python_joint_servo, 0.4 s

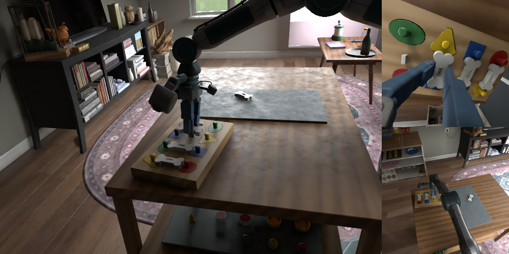R joints -7 61 55 8 62 11, 763 125 68, 2 13 -99, 13 98 14, 23. Torso joints 153. Base. Camera 483 920 529, 29 -83 -47, -96 -28 -8
arm.servo_j([-0.125, 1.059, 0.957, 0.147, 1.083, 0.190])
arm.gripper.move(0.023)
torso.move(0.153)
base.move(0.000, 0.000, 0.000)

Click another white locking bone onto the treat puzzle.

arm.servo_j([-0.123, 1.061, 0.964, 0.151, 1.073, 0.185])
arm.gripper.move(0.000)
